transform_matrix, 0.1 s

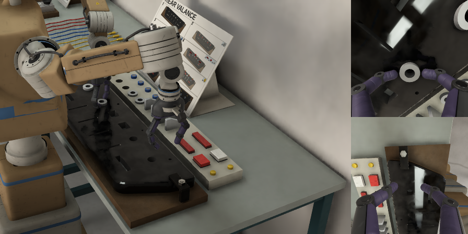R 338 -303 157, 0 0 -100, -100 1 0, 45, tips 0 -32 146, 0 30 146. L 306 159 40, 1 1 -100, 66 75 1, 43, tips 0 30 130, 0 -29 131. Base. Camera -232 -1455 1031, 39 76 -52, 90 -44 4
right matrix: -0.009 -1.000 -0.004 0.338 -1.000 0.009 0.004 -0.303 -0.004 0.004 -1.000 0.157; gripper: 0.045; thumb: 0.000 -0.032 0.146; index: 0.000 0.030 0.146
left matrix: -0.752 0.659 0.011 0.306 0.659 0.752 0.006 0.159 -0.004 0.012 -1.000 0.040; gripper: 0.043; thumb: 0.000 0.030 0.130; index: 0.000 -0.029 0.131
base: 0.000 0.000 0.000

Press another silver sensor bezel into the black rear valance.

right matrix: -0.009 -1.000 -0.004 0.338 -1.000 0.009 0.003 -0.303 -0.003 0.004 -1.000 0.157; gripper: 0.046; index: 0.000 0.031 0.147
left matrix: -0.752 0.659 0.011 0.307 0.659 0.752 0.006 0.159 -0.004 0.012 -1.000 0.048; gripper: 0.045; index: 0.000 -0.031 0.131
